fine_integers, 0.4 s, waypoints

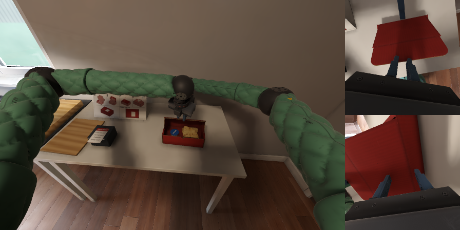R 830 -23 120, -70 5 -71, 70 -8 -71, 64. L 644 8 241, 34 -2 -94, -41 -90 -13, 22. Base. Head 5 38. Camera 152 10 646, 78 7 -62, 9 -100 0
82999,-2340,11959,-18456,-16644,7136,6371,64443,771,24130,-29661,6724,-5283,2158,0,0,0,881,6616

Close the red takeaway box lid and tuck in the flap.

82623,-1594,10602,-17928,-16849,7231,6371,64481,779,24108,-29640,6730,-5275,2170,0,0,0,876,6618
